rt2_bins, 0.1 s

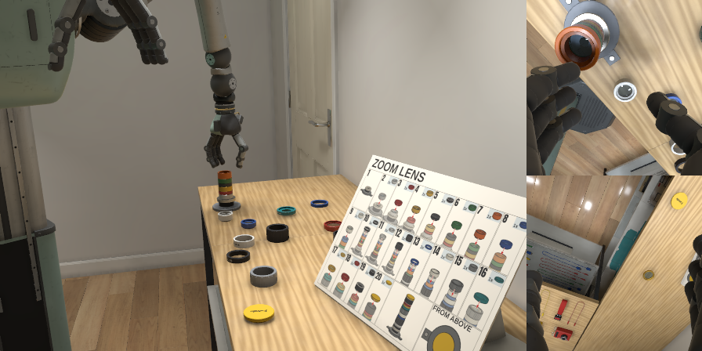R 513 43 1349, 0 0 -100, 0 100 0, 126, tips 0 -75 145, 23 74 147, 0 74 147, -23 74 147. L -40 634 1010, 0 0 -100, 94 34 0, 63, tips 0 39 145, 23 -37 147, 0 -42 147, -23 -37 146. Base. Camera 1275 -297 1363, -75 61 -24, 64 77 -5

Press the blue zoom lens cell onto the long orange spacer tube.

0 128 128 128 128 128 128 0 128 128 128 128 128 128 128 128 128 128 128 128 148 121 120 130 128 126 128 128 128 128 128 128 128 128 129 129 128 128 128 128 128 128
